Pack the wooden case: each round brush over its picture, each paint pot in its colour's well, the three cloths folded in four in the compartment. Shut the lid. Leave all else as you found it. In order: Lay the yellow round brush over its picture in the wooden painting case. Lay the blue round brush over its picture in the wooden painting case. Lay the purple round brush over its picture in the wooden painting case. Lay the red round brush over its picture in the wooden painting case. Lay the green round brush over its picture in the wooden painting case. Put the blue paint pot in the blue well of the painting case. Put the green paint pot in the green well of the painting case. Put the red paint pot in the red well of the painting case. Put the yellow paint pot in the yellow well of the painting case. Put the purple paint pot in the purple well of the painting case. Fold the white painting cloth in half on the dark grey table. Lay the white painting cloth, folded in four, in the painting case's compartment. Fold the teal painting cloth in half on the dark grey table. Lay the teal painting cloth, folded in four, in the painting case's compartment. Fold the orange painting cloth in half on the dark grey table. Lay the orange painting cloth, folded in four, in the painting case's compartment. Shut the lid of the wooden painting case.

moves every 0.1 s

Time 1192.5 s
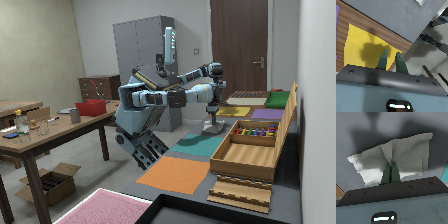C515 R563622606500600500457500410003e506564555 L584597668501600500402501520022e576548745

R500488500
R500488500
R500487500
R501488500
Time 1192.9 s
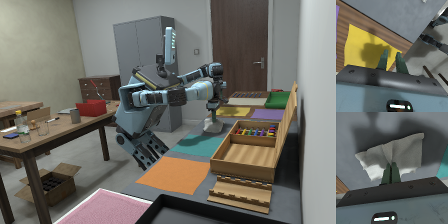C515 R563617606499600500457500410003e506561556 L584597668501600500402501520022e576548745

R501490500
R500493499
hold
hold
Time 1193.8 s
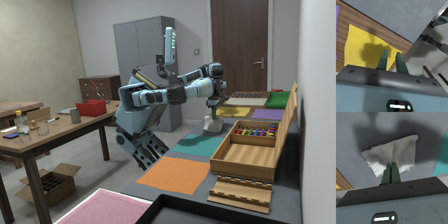C515 R564612606499600500457500409003e506559556 L584597668501600500402501520022e576548745

R500490500
R500488501499499500500
R500487501
R500488500
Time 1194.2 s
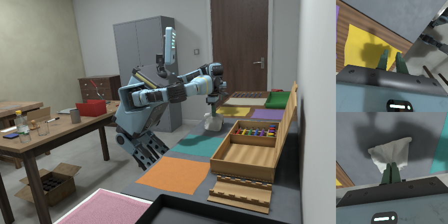C515 R564607607499600499458499409003e506557556 L584597668501600500402501520022e576548745

R500491500
R500494500
R500497500
hold
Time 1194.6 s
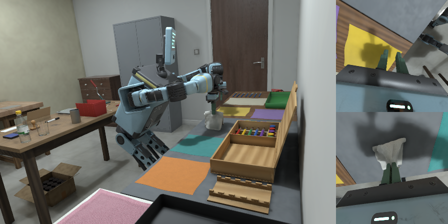C515 R563604607499600499458499409003e506555557 L584597668501600500402501520022e576548745

hold
R501498500
R501495500500501499500
R501490500
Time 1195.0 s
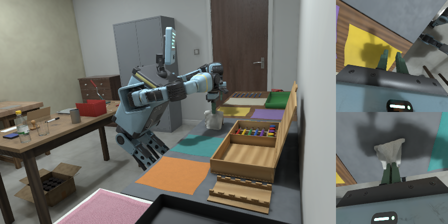C515 R564603607500600499458499409003e506555557 L584597668501600500402501520022e576548745

R501486499501501500500
R501483499501501500500
R501482499500502500500
R502481500
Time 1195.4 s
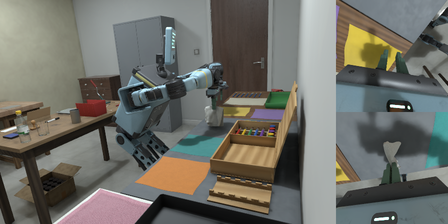C515 R564596606500600500456500410003e505552557 L584597668501600500402501520022e576548745

R503480499500501500500e498487503
R504481499500502500500
R505481499
R506481499
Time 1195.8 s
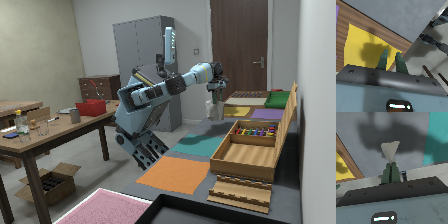C515 R566588606500600500454500411003e505547559 L584597668501600500402501520022e576549745

R508482498
R509483498
R510484498
R510486498
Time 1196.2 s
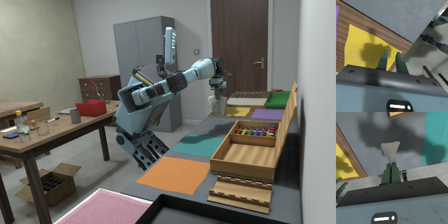C515 R569580605500600500454500411003e507543563 L584597668501600500402501520022e576549745

R509488498500500499500
R506491498
R503494499
hold
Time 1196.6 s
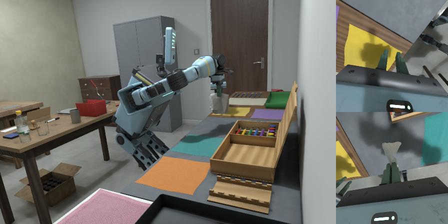C515 R572576604501600500454501411003e508541565 L584597668501600500402501520022e576549745

R501500500
hold
R500500500
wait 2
B500499500
B501496500
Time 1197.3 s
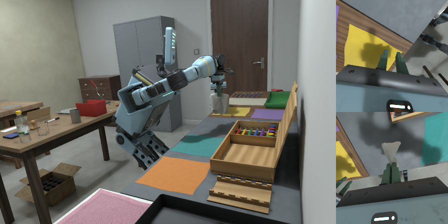C515 R572576604501600500454501411003e508541566 L584597668501600500402501520022e576549745

L500499500 B502492500
B503487500
L500500499 B504484500
B505481500
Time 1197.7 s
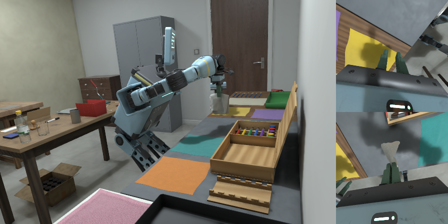C515 R571576599501600500454501411003e507541560 L583597663501600500402501520022e575549740

B505478500
B505475500
B506472500
B507470500
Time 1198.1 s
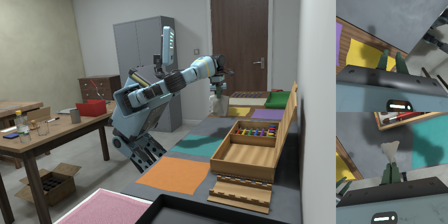C515 R568576588501600500454501411003e504541550 L580597652501600500402501520022e573549729

B508468500
B508466501
B509464501
B509463500
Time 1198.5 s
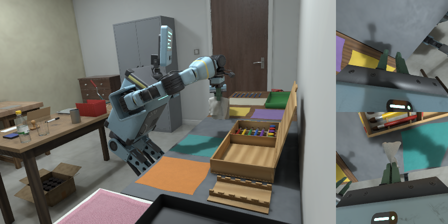C515 R565576574501600500454501411003e501541535 L577597638501600500402501520022e569549714

B509462500
B509462500
R500500500 B509462500
B509463500
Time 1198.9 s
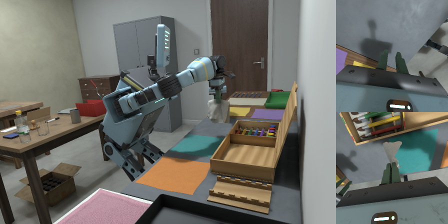C515 R561576556501600500454501411003e497541518 L573597621501600500402501520022e565549697

B508463500
B508464500
B508465500
B508467500
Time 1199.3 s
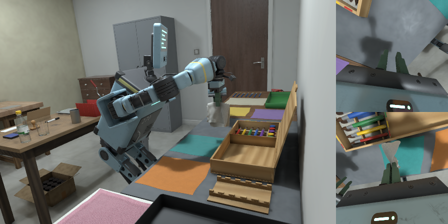C515 R557576540501600500454501411003e493541502 L569597605501600500402501520022e561549681

B508469500
B507471501
B506474501
B505477500
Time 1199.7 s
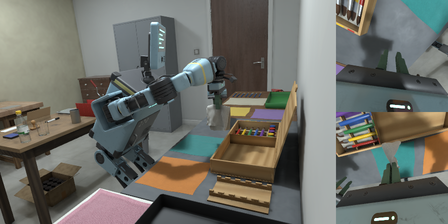C515 R555576529501600500454501411003e490541489 L566597593501600500402501520022e558549669

B504480500
B504484500
B503487500
B502490500
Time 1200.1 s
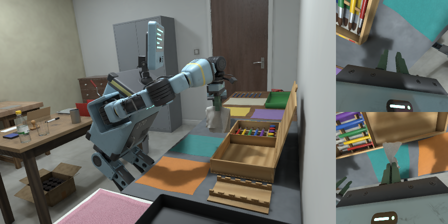C515 R553576520501600500454501411003e488541482 L564597584501600500402501520022e556549661

B502494500
hold
hold
hold
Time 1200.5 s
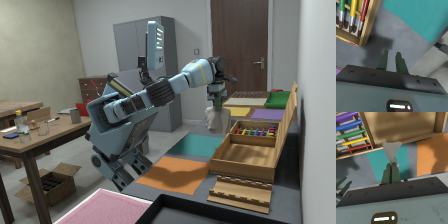C515 R553576519501600500454501411003e488541480 L564597583501600500402501520022e556549659

hold
hold
hold
hold
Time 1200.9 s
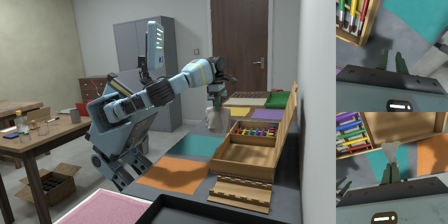C515 R553576519501600500454501411003e488541480 L564597583501600500402501520022e556549660

hold
hold
hold
hold
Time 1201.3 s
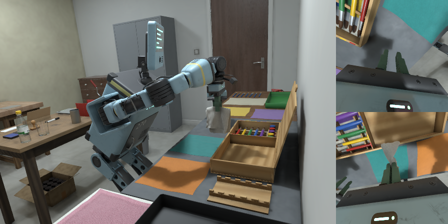C515 R553576519501600500454501411003e488541480 L564597583501600500402501520022e556549660

hold
hold
hold
hold
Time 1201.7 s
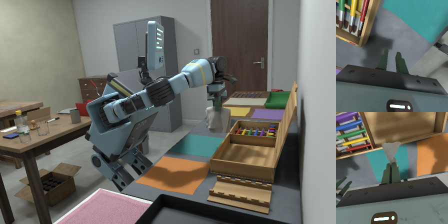C515 R553576519501600500454501411003e488541480 L564597583501600500402501520022e556549660

hold
hold
hold
hold
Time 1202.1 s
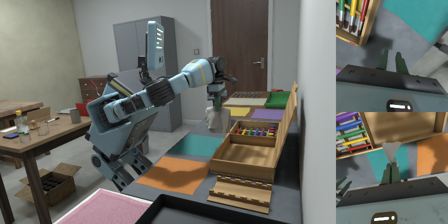C515 R553576519501600500454501411003e488541480 L564597583501600500402501520022e556549660

hold
hold
hold
hold
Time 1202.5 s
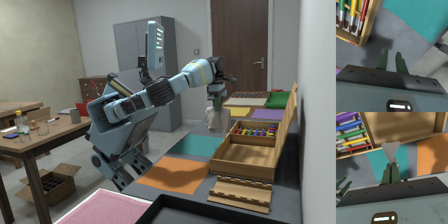C515 R553576519501600500454501411003e488541480 L564597583501600500402501520022e556549660

hold
hold
hold
R501500500500503500500
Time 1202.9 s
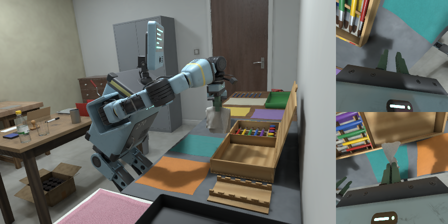C515 R553576519501600500454501411003e488541480 L564597583501600500402501520022e556549660

R501500499500506500500
R502500499501511500500
R504500499502517500500
R505500499501519501500
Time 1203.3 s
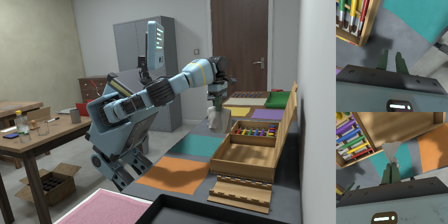C515 R554576518501600502437502422003e488541480 L564597583501600500402501520022e556549660

R504500498501519501500
R504500499501518500500
R504500498502518500500
R504500499502519500500
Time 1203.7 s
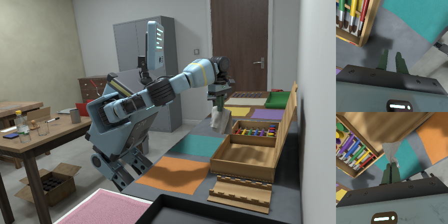C515 R556576517501600504418503443003e489541481 L564597583501600500402501520022e556549660

R504500499501519501500
R504500499501519501500
R505500498501519500500
R505500498501518500500
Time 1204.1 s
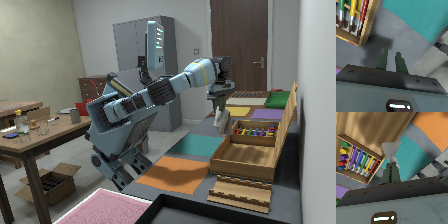C515 R558576517501600505405503469003e489541482 L564597583501600500402501520022e556549660

R504500499501518500500
R504501499501519501500
R505500498502519501500
R505500499502518500500
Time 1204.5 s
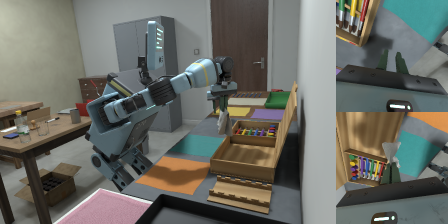C515 R560576516502600508400502498003e490541483 L564597583501600500402501520022e556549660

R505501499501518500500
R505501498501519500500e500495502
R505500498501519500500
R504500498501519500500
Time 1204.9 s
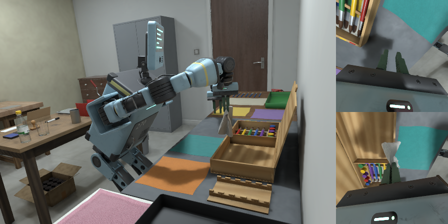C515 R562576515504600508403502523003e490540483 L564597583501600500402501520022e556549660

R504500499502518501500
R505500499502518501500
R506501499501519501500
R506501499501519502500
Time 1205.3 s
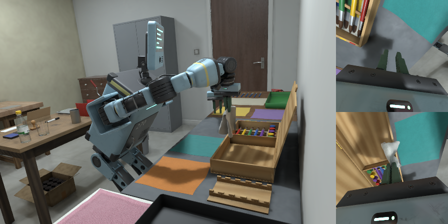C515 R564576515505599510415499553003e490540484 L564597583501600500402501520022e556549660

R505501499502518502500
R505501499502518502500
R505501499502518502500
R505501499502518502500
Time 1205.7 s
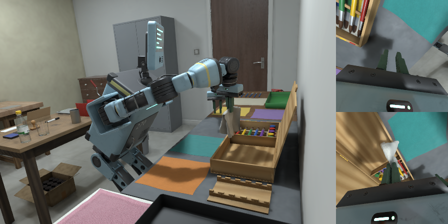C515 R566577514504599512433494574003e492540486 L564597583501600500402501520022e556549660

R505501499502519502500
R506501499502519502500
R506501499502518502500
R506502499502518502500
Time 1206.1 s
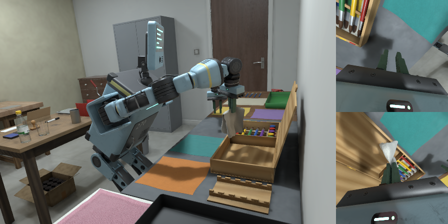C515 R569577513505599514457489590003e493541488 L564597583501600500402501520022e556549660

R505502500502518502500
R505502500502519502500
R506502499502518502500
R506502499502518502500
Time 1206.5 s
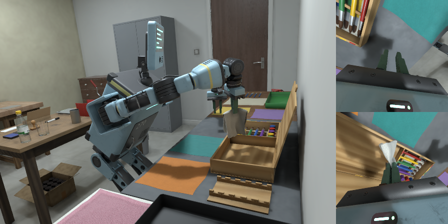C515 R571578513506599516481486597003e494542490 L564597583501600500402501520022e556549660

R505502499502519502500
R505502499502519502500
R504502500502518502500
R504503500502518502500
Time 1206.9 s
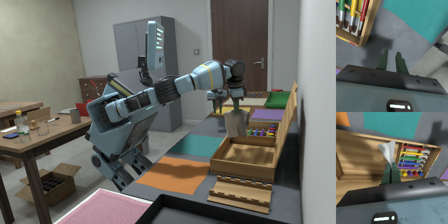C515 R573579513508598517513482597003e495542491 L564597583501600500402501520022e556549660

R504503499502518502500
R506505499502517501500
R507508500502515501500
R507514500502512501500
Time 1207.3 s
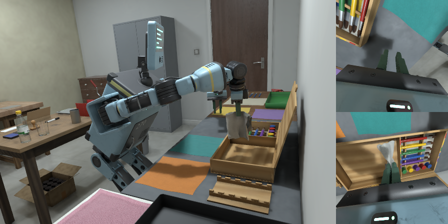C515 R576582513510598519536479591003e495544491 L564597583501600500402501520022e556549660

R506519500502508501500
R503522497501506501500
R501522495501505500500
R497520492502503499500
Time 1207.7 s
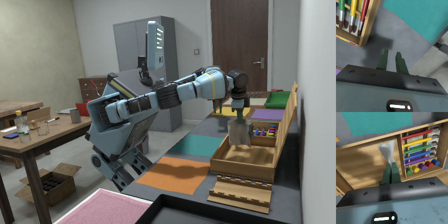C515 R577592511511597520545477587003e496548489 L564597583501600500402501520022e556549660

R494517488503501499500
R492513484503500499500e490503478
R491510482503499499500
R491506480503500499500
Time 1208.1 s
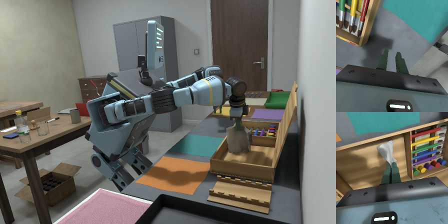C515 R573597504513596524544473586003e491550479 L564597583501600500402501520022e556548660

R491505480503500499500
R490504480503500499500
R490504480503500499500
R491505480503500499500
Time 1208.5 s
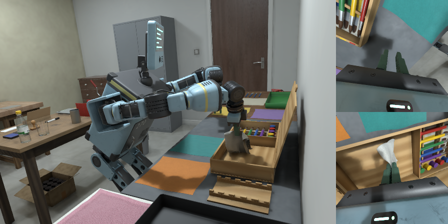C515 R568599495515595528544468584003e485552470 L564597583501600500402501520022e556548660

R491507480504500498500
R491508481504500498500
R491508481504500498500
R491509482504500498500
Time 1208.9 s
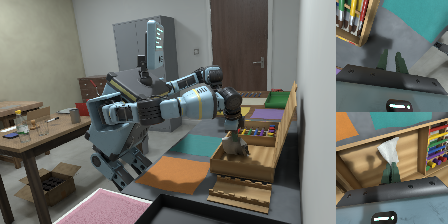C515 R564602487518592534543462582003e478556463 L564597583501600500402501520022e556548660

R491511482504500499500
R492512483504500499500
R493513484503500498500
R492513484503500498500
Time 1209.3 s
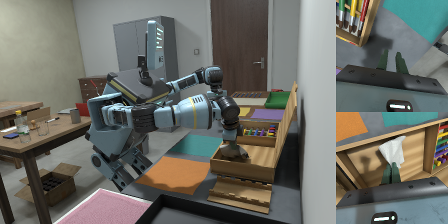C515 R560608479520590538541457580003e473560458 L564597583501600500402501520022e556548660

R492514484504500498500
R493514484504500499500
R493515485503500499500
R494514487502500499500
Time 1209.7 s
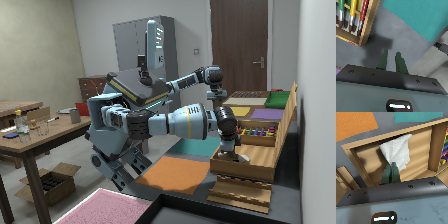C515 R557614472522588543540452578003e468565454 L564597583501600500402501520022e556548660

R495513489501500499500
R497509493501500499500
R498506496
R499502498
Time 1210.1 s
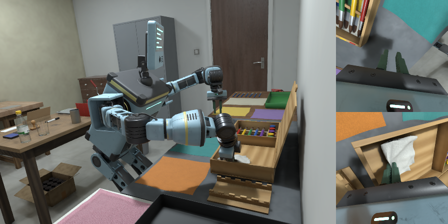C515 R556618470523587544540450577003e466568452 L564597583501600500402501520022e556548660

hold
hold
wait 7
R500500500500500500519 L500500500500500500534
hold
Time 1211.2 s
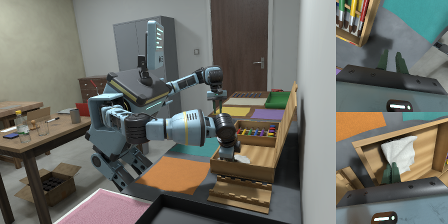C515 R555618470523587544540450577007e466568452 L564597583501600500402501520025e556548660

hold
hold
hold
hold
hold
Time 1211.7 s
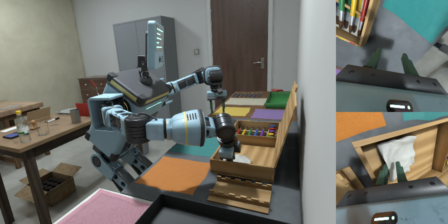C515 R555618470523587544540450577022e466568452 L564597583501600500402501520056e556548660

R499498499
R499495498 L499501499
R498490496 L497502498
R497486494 L496502497500501500500
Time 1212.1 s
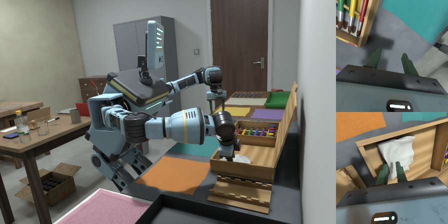C515 R555615468523587544540450577022e465567452 L563597582501600500402501520056e556548659

R495482494499498500500 L494503495
R494481497497495500500 L493504494500501500500
R494484500494491499500 L492504494500502500500
R494489503491488499500 L492504493
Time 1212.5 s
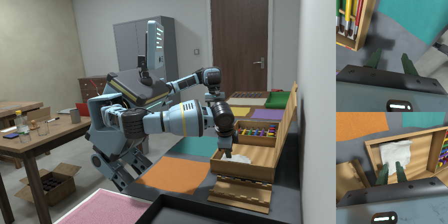C515 R552607468520589540531455584022e464563452 L560599580501600500403501523056e557549657

R494491505490487499500e501486502 L492505493500502500500
R494491507490486499500 L491505493e502502495
R493491509490486499500 L491504493500501501500e501497495
R493491511490486499500 L492504493500502500500e501497494
